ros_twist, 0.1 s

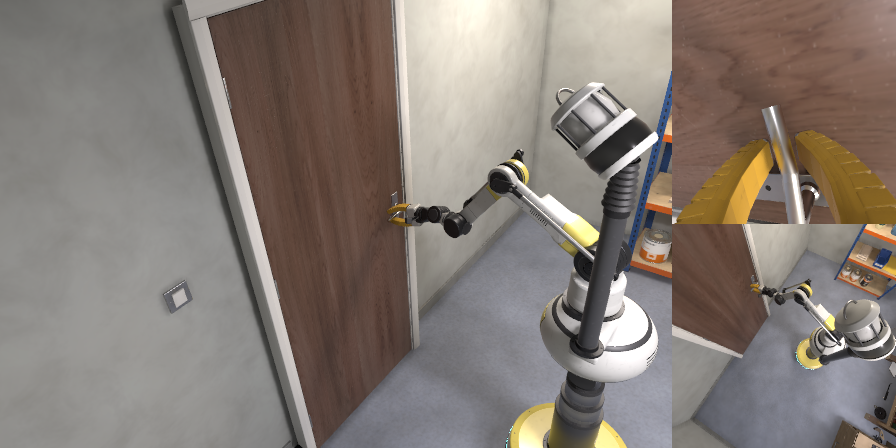R 912 -110 1011, 94 1 -34, 34 0 94, 25. Camera -260 1314 2232, 61 -57 -56, -73 -67 -13

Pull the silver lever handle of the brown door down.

twist: {linear: {x: 0.017, y: 0.003, z: -0.005}, angular: {x: 0.00, y: 0.00, z: 0.00}}
gripper: {position: 0.000}
